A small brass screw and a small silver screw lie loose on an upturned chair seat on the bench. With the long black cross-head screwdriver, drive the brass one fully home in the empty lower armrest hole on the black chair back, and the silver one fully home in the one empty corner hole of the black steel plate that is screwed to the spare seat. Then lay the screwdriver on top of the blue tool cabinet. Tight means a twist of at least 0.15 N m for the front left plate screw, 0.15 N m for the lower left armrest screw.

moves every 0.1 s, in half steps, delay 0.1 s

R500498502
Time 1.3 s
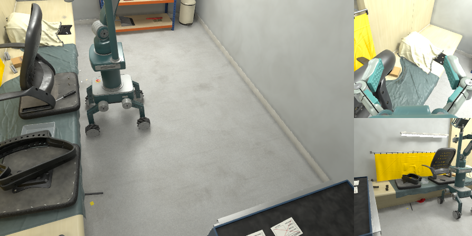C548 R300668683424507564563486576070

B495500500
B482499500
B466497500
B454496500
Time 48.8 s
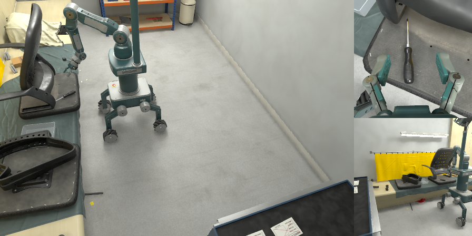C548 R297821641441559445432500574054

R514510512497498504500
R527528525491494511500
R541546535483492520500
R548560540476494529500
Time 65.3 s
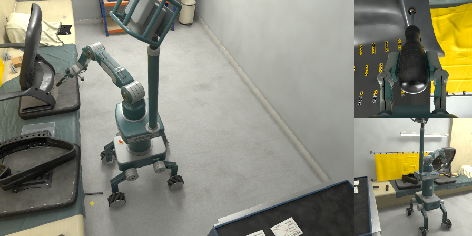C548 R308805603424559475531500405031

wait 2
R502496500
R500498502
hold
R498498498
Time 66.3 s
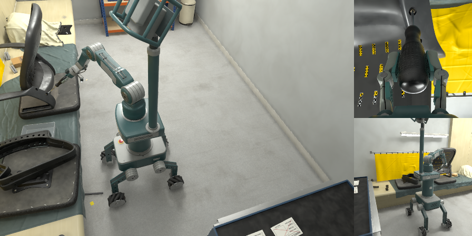C548 R306806603424559475531500405031

R498500498
R502496500
hold
R502496498
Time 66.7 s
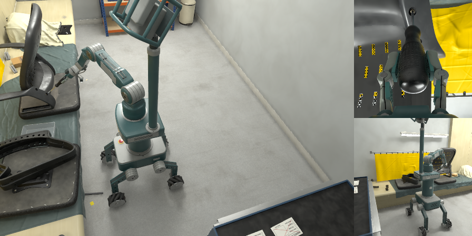C548 R306806603424559475531500405031

hold
hold
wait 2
R502496498492508497500
R500498500479516493500
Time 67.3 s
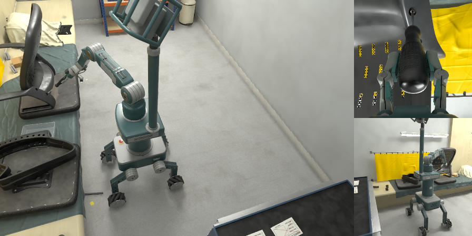C548 R306806603423559475529497404031

R498496498464528487500
R500496498449540482500
R502498498441548481500
R502498498437550480500
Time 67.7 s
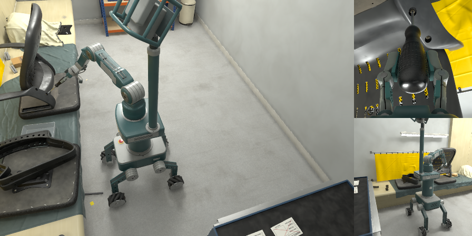C548 R306806603424560475505468405031

R500498500437548480500
R500498502437546480500
R502496500437548480500
R502498500437548480500
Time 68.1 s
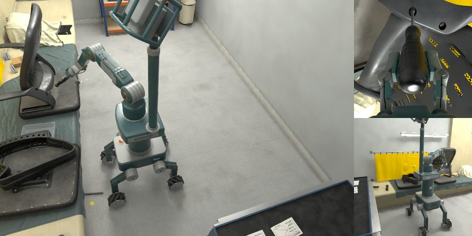C548 R306807604424560475463428441031

R500498500437548480500
R500496498439548480500
R500494498458534485500
R500496500481514494500
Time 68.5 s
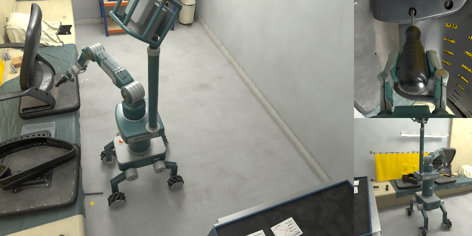C548 R306806604424560475442420486031

hold
hold
R502496498
R500496498483514494500
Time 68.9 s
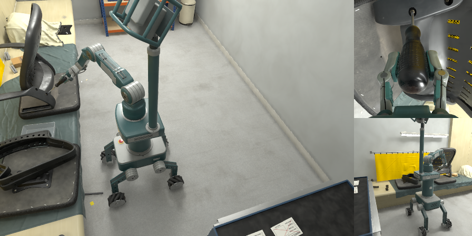C548 R306807604424560475440420491031

R502500498456534488500
R504500497441546483500
R500496498439548480500
R499496496439548480500
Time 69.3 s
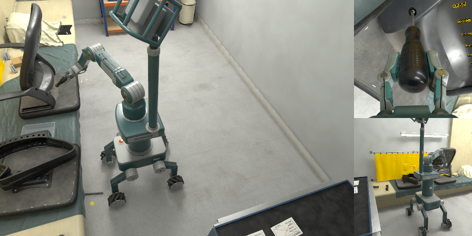C548 R306807604424560475436434538031

R500498500437548480500
R500498500437548480500
R500498498439548480500
R499498496439550480500
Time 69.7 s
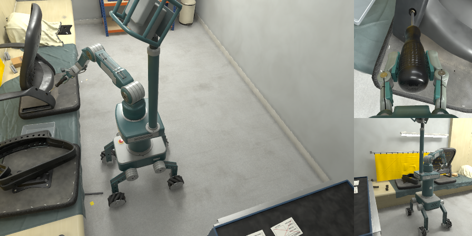C548 R306807604424560475450471582031

R499500496437550480500
R499500496437550480500
R499500496437550480500
R497498496439548480500
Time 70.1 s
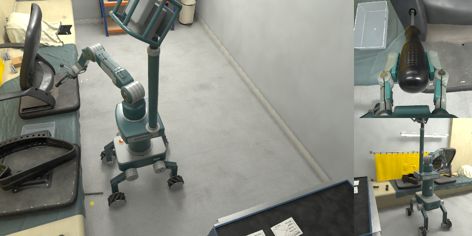C548 R306807604424560475479514597031

R497500496439548480500
R497498492439550480500
R497500494437550480500
R495500495439548480500
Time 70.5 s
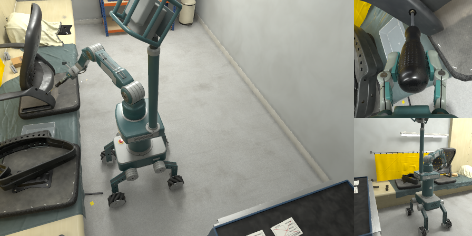C548 R306807603424560475518556581031

R497502496437548480500
R497500492437550480500
R496500497437548480500
R495500495456534486500
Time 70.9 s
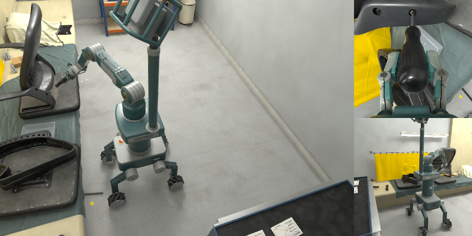C548 R306807603424560475553580528031

R495500495481514494500
R495500495
hold
R502496500500500500500
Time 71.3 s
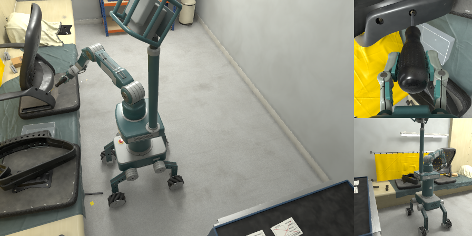C548 R306807603424560475557580518031

R504494499
R508492499502498502500
R510494497526480511500
R506496501559452522500
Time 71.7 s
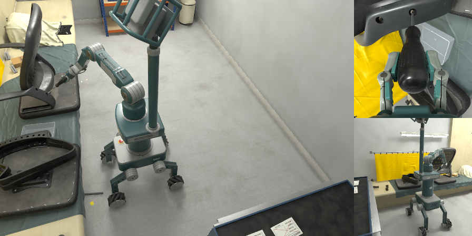C548 R307806603424560475556580522031

R502496502580436528500
R502494500588432529500
R504496499589432531500
R504498501587432531500
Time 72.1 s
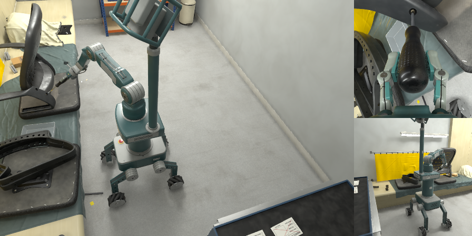C548 R307807603424560475510548587031

R502496502587432529500
R500494500588432529500
R500492498588432529500
R500494500587432529500
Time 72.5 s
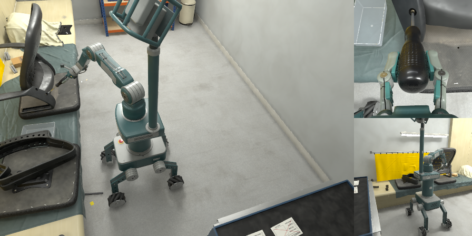C548 R307806604424560475459484590031

R500494500588430529500
R502496502589430531500
R502494500589430531500
R500494500587432529500
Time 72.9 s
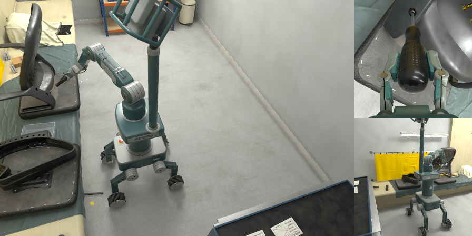C548 R307806604424559475436435540031

R500494498587432529500
R502494498587432529500
R502494498587432529500
R504496497589432531500
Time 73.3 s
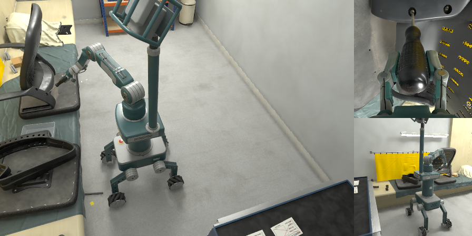C548 R307806604424560475452422460031

R503496496589432531500
R501492496588432529500
R501494496588432529500
R502496498587432529500
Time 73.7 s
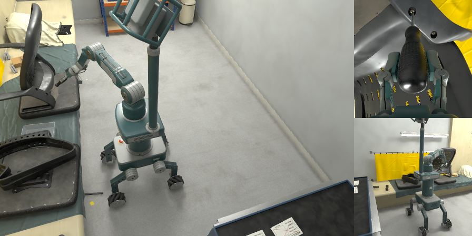C548 R307806603424560475502464407031

R502496498561452520500
R502496500525480509500
hold
hold
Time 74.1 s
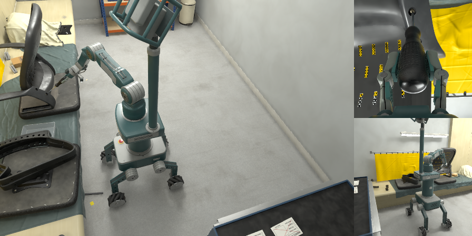C548 R307806603424560475531500405031

R504496499
R502500500
R498502498
R496502497
R497500496
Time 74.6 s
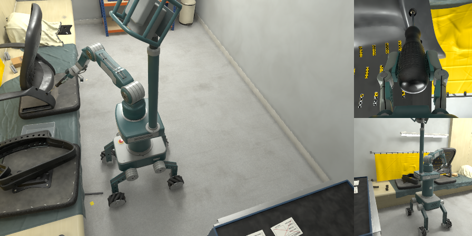C548 R306807603424560475531499405031

hold
hold
R500498498464528489500
R500500498428556477500
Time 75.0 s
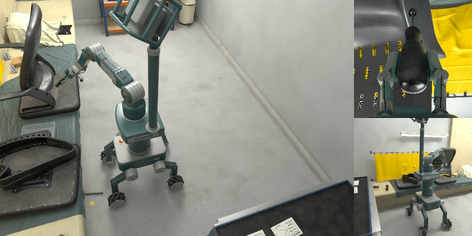C548 R306807603424560475529496404031

R500498498413568471500
R501498496412570471500
R500500498412568471500
R500498498412568471500
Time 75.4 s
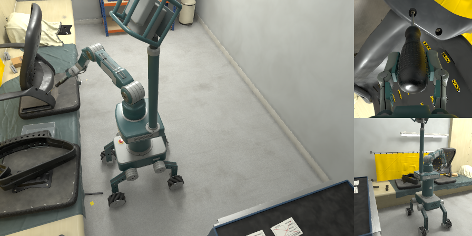C548 R306807603423559475470433432031

R500498498412568471500
R499496494411570469500
R499498496412568471500
R500500500410568472500
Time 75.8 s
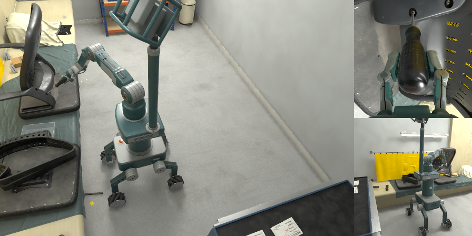C548 R306807603424560475439421497031

R500500498410570472500
R499498496412570471500
R499496496413568471500
R500498498412568471500
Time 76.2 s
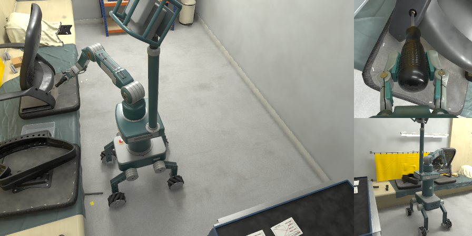C548 R306807603424560475444458571031

R499498494412570471500
R499498494412570471500
R500498498412568471500
R498498498412568471500
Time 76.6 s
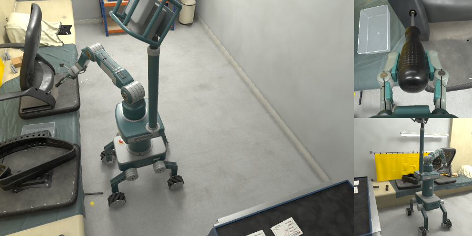C548 R306807603424560476488523596031

R500500500410568472500
R500500500410568472500
R499498494412570471500
R499494494420564472500
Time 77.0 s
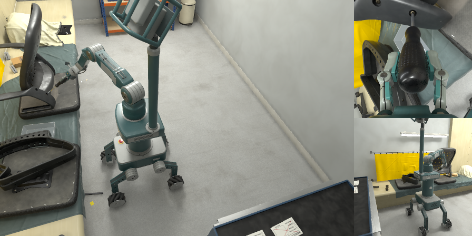C548 R306807604424560475540574554031

R508494499448540485500
R512492502484510498500
R510490503532474512500
R504490499570446523500
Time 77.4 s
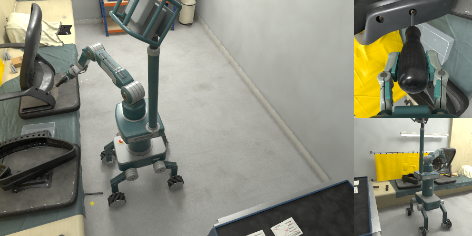C548 R307806604423559475554580524031

R502492500584434527500
R502494498588432529500
R502496500587432531500
R500494500587432529500
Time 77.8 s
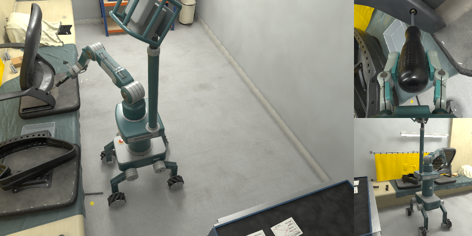C548 R307806603424560475505545589031

R502494500587432529500
R504496499587432531500
R504498499587432531500
R502494498588432529500
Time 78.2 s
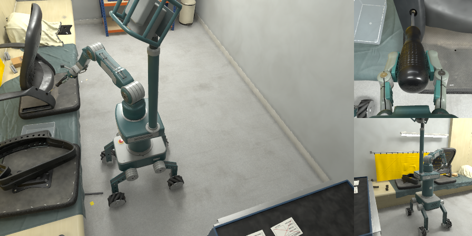C548 R307806604424559475460488591031

R502494498588432529500
R502496500587432529500
R502496498587432529500
R502498500587432531500
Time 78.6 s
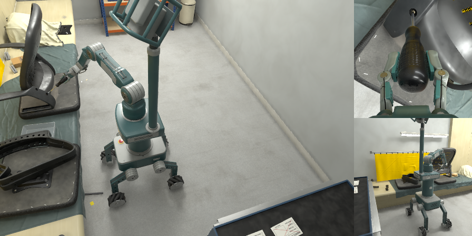C548 R307806604424560475435432535031

R504496497589432531500
R502494498588432529500
R500494500588430529500
R502498500587432529500
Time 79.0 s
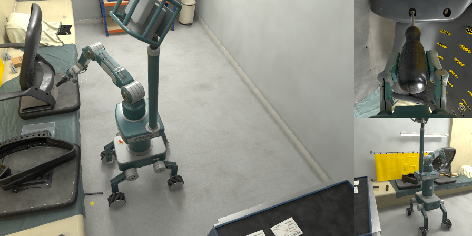C548 R307806603424560475455423454031

R502496500587432529500
R502494498588432529500
R504496497589432531500
R504496497580438528500
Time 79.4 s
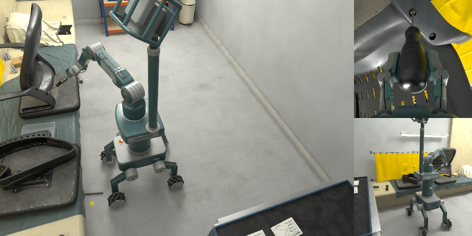C548 R307806603424560475506468406031

R502496502551460518500
R500494500519486506500
R502496498504498501500
hold
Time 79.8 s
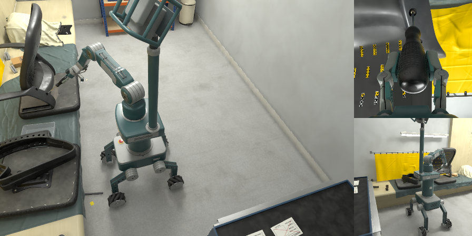C548 R307806603424560475530499405031

hold
R496500497
R491506495
R494504497
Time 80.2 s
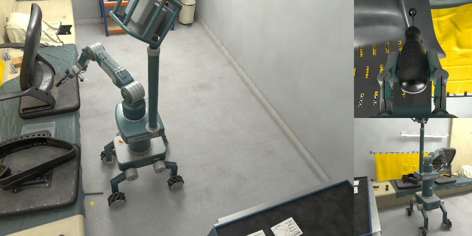C548 R306807603424560475530499405031

hold
hold
hold
R500498498464528489500
R500500498428556477500
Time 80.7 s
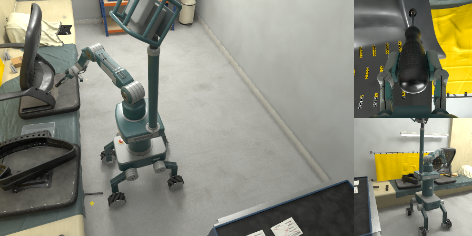C548 R306807603424560475531499405031

R500500498412568471500
R501500496412570471500
R501500494412570471500
R498496498411568469500
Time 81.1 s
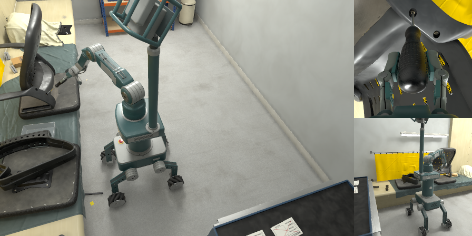C548 R306807603423559475483444419031

R497496496411568469500
R499498494412570471500
R499500496410570472500
R500500498410568472500
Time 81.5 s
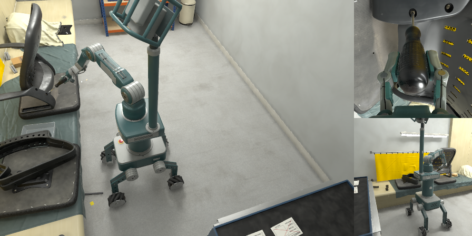C548 R306807603424560476439421497031

R500500500410568472500
R499498494412570471500
R499498494412570471500
R499498494412570471500
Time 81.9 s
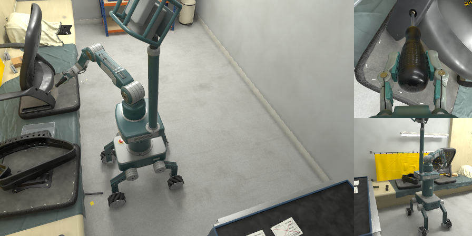C548 R306807603424560475444458571031

R500500498412568471500
R500498498412568471500
R499500496410570472500
R500500498410568472500
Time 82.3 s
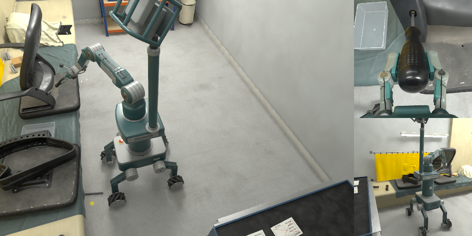C548 R306807603424560475481516597031

R500500498410568472500
R499498496412568471500
R499498496412568471500
R499498496416564473500
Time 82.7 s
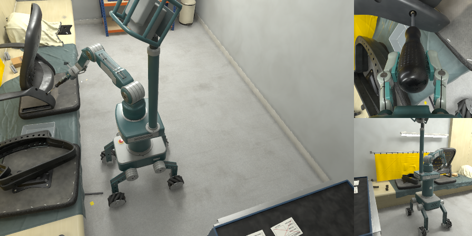C548 R306807603424560475534570563031

R506494499445540483500
R510490503483510496500
R510490503532474512500
R506492499568448523500
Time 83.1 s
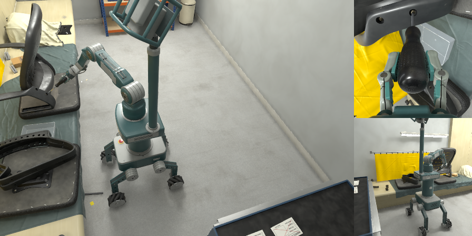C548 R307807604424560475556580520031

R503494496585436529500
R501494496588432529500
R502494498588432529500
R502494500587432529500
